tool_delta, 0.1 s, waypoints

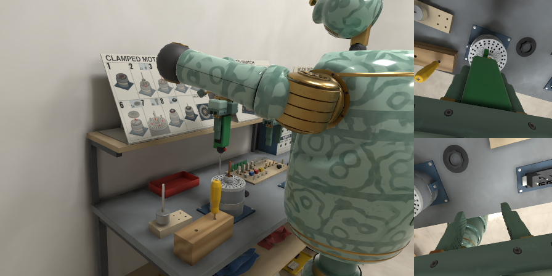R 277 313 1116, 0 100 -1, 69 1 72, 56. L 64 258 975, 0 100 0, 62 0 78, 42. Base. Camera 548, 1 27 96, 100 -5 0

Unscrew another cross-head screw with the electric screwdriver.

R500501501499500502500 L500498511500499500490 B500500500
